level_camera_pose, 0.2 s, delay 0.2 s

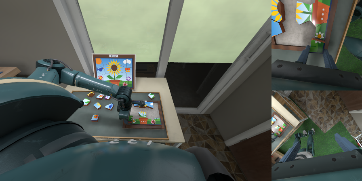R 444 88 34, 0 100 0, 85 0 -53, 110. L -51 531 287, 0 100 -1, -15 -1 -99, 42. Base. Head 32 46. Camera 1369, 0 72 70, 100 0 0
R611522259500600500585500447110 L487633322500600499485499401042 B500500500 E500500

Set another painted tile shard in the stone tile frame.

L487633321500600499483499401032
